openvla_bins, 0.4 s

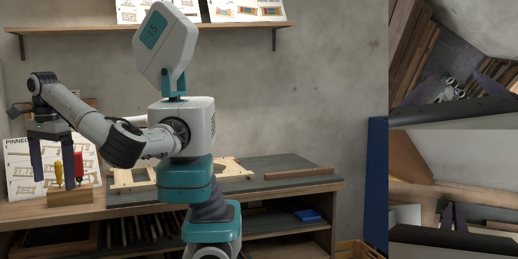R -427 201 2103, -3 89 46, 97 -8 22, 7. L -375 137 1029, 3 98 19, -81 -8 58, 128. Base. Camera 620, -4 -98 -19

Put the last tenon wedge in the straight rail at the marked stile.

129 131 127 122 128 128 0 128 128 128 128 128 128 255 128 128 128
